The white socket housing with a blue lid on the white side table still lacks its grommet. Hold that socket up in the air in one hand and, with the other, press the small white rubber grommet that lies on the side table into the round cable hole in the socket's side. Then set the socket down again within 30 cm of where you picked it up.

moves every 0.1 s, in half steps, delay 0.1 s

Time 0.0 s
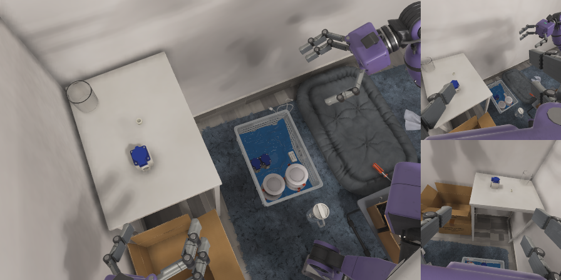C570 R558694360418550474471503596128e658723343 L475660267523542588595469490128e483714199

hold
R500504500 L500504500
R500512500e504506498 L500512500e497510485
R500522500e506514499 L499522502e494518475
R500530500e506524499 L497532500e491528475
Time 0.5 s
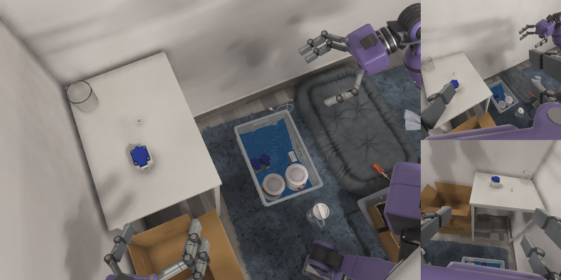C570 R558697360418550474471503596128e659725343 L475663267523542588595469490128e483716196

R499540502e504532498 L497540500e491536475
R499550502e504538495 L500550500e493546477
R500552500e505542494 L498554499e495550478
R500550500498500499500e502542494 L500550500e492548484
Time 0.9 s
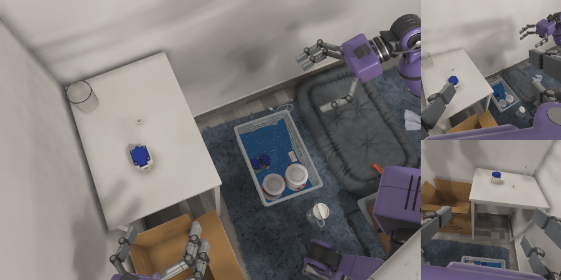C570 R558707360418550474471503596128e661733341 L475673267523542588595469490128e481726191

R498544499e500538497 L500544500e491542488
R498542499e500538497 L499542502500500497500e492540491
R500538500e501536498 L499538502e491538493
R500540500e501538498 L500540500500500500500e491540493
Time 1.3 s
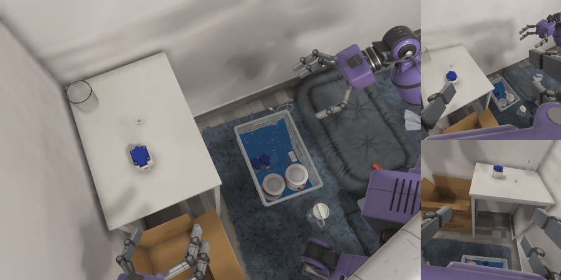C570 R558717360418550473471504596128e661741341 L475683268523542588594468490128e479735188

R499540502e498538499 L500540500e489540494
R499542502e498540499 L498542499e489542494
R500540500e498538499 L498538499e487540494
R500540500e498540499 L500540500e487540494
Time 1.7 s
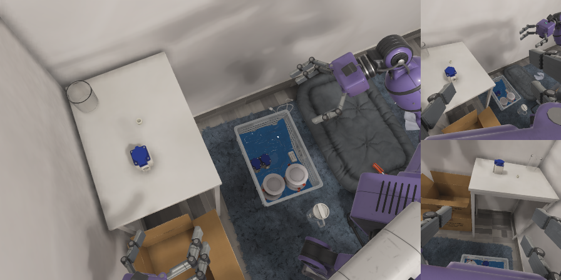C570 R558727360418550473471503596128e660750340 L475693267523542588594468491128e477744187

R500540500e498540499 L502540501e487542494
R500542500e498542499 L500542500e485542496
R500542500e498544499 L500542500e485544496
R500542500e497544498 L500542500e485544496
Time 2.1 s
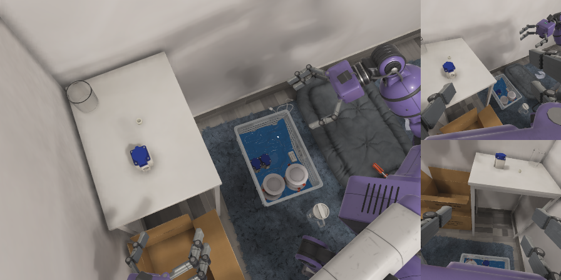C570 R557735360418550473471504596128e660759340 L475701267523542588594468491128e474754186

R500540500e497542498 L500540500e485542496
R498540499e498540499 L498540499e487540494
R497540498e500540497 L494542498e487540494
R495536496e500540497 L491542495e485538493
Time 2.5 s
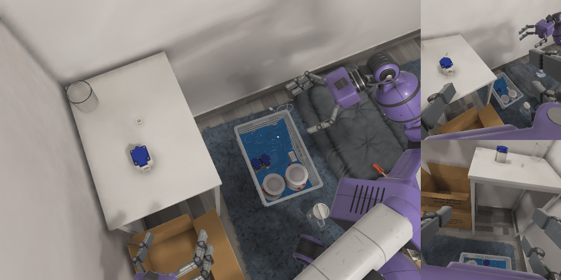C570 R559745361418550473471504596128e660768339 L477710268523542588595470490128e471762185

R492530497e497536500 L489536494e482532494
R490486497e497494510 L487492497501500498500e491490508
Re500484500 L485486496501500498500e508482503
R487506500 Le509482502
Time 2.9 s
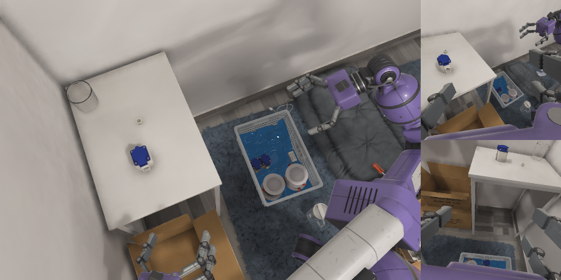C570 R558746361418550473471504596128e659770340 L477711268523543587595470490128e469765185

Re504488495 L484488498501500498500e506484502
Le509484502
L488506499
hold
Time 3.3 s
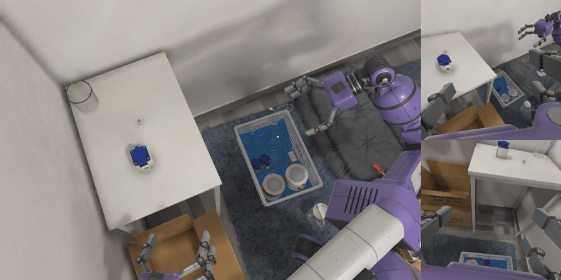C570 R558745361418550473471504596128e659770340 L477711268523543588595470490128e470764185

hold
L497506500
L505506504
L509504505500500500500
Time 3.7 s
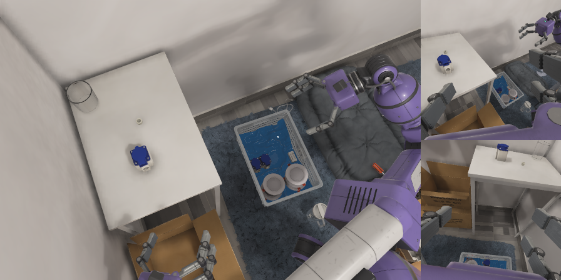C570 R558744360418550473471504596128e659769340 L478711268523542588595470490128e470765185

L509502505
hold
L495506503500500500460
L499514507500500500460
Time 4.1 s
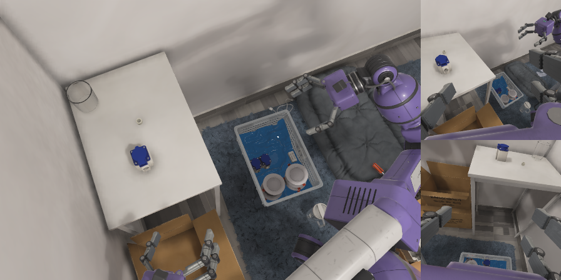C570 R558744360418550473471504596128e659769340 L479712269523542588595470490128e470765185

L508526519498500499460
L521534532
L523540549499498502460
L516546561496496502465
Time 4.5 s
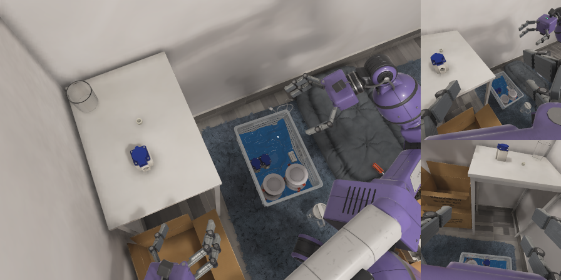C570 R558744360418550473471504596128e659769340 L482719276522543587595470491097e471769188

L501546570492494504500
L483540576488490506500
L470534580485488506500
L460528580484486508500e486468553
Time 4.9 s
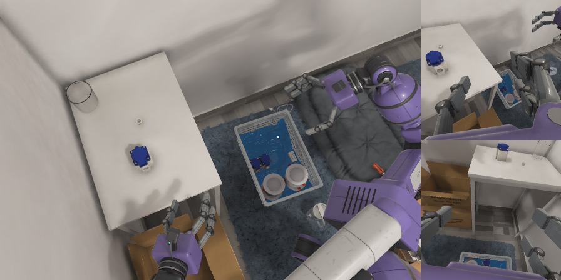C570 R558744360418551473471504596128e659769340 L480728292515551584596473499080e470768195

L451526578481484511500e487464556
L443526575480482510500
L438526569479480511500
L433524562477480513500
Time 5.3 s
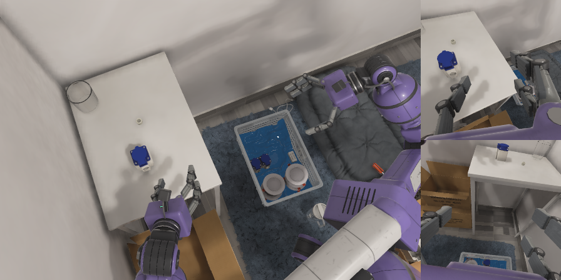C570 R558744360418551473471504596128e659769340 L468734309501564576597481515080e467759207

L427520554476480511500
L421518545476478511500
L423514533479480511500
L431510522481482511500
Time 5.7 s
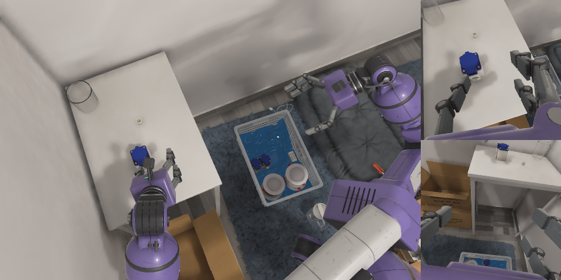C570 R558744360418551473471504596128e659769340 L452738319486577563595492531080e466747217

L446506513485486509500
L464504507489490507500
L478500503495494503500
L490500500
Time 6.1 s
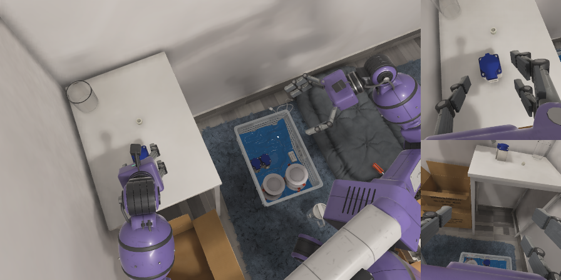C570 R558744360418550473471504596128e659769340 L444739321478581555592499538080e466741221

hold
hold
hold
Re489512504
Re466534511 Le498492496
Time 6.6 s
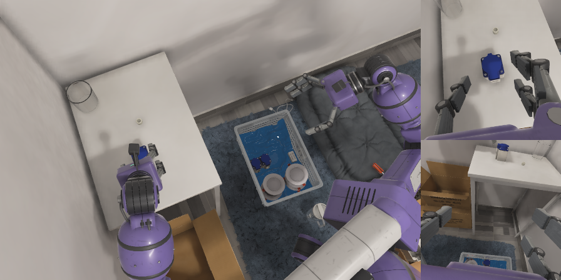C570 R558744360418550473471504596128e659770340 L443739321478581555592500538080e466741221

Re449548516
Re442550518
Re440544519
Re435542518
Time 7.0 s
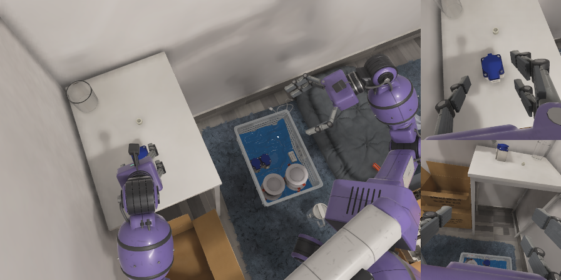C570 R558744360418550473471504596128e647781344 L443739321478581555592500538080e466741221

Re432540518
Re430536518
Re428530517
Re427524519
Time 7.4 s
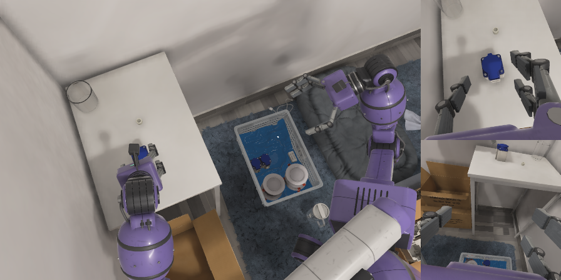C570 R558744360418550473471504596128e631789347 L443739321478581555592500538080e466740221

Re440518514
hold
hold
hold
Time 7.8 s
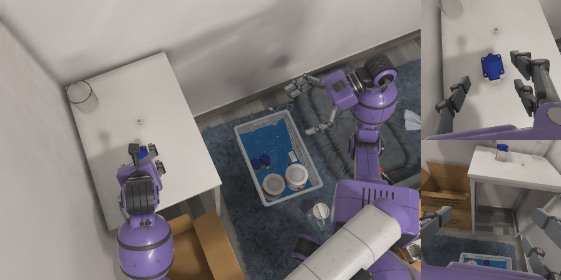C570 R558744360418550473471504596128e623791349 L443739321478581555592500538080e466740221

R500500500
hold
R497502500500500500460 L499500502499500502496
R486506502500502497460e507496501 L498504503497500500500
R470512502501504493460e523488500 L498512506497500498500
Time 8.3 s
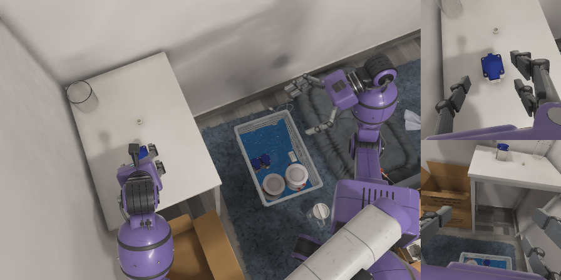C570 R557745360418551474471504596128e624791349 L443739321477581554592500538080e466740221

R451520504500506490500e539476503 L500522510495500496500
R431528507500508487500e551458510 L497528513494500498500
R415534507501512483460e544442522 L496532518493500499500
R408534507500514480460e510442536 L496534518494500498500
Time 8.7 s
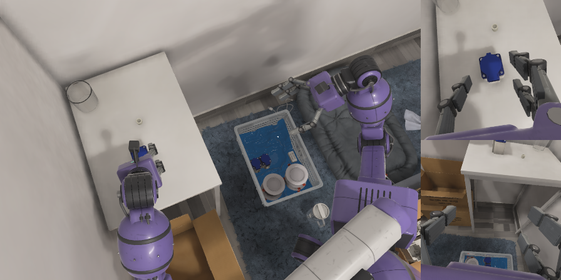C570 R544750361422559477476506597100e633782352 L443744323479584551592500538076e467741224

R403530507500514480460 L496532515
R401524506499514479460 L494532513497500500500
R401518506499514479460 L493530515
R401510503500516477500 L494528513
